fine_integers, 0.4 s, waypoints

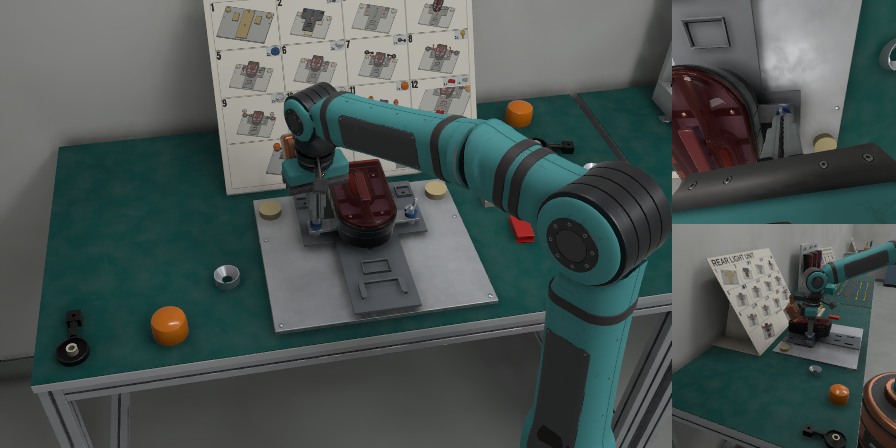R 591 272 76, 0 0 -100, -13 99 0, 3. Base. Camera -447 483 1035, 71 -17 -68, -23 -97 1
59105,27158,7600,2092,-31330,1,291,0,0,0

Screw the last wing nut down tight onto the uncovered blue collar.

59073,27169,7562,-13388,-28403,5,0,-2,-8,-2
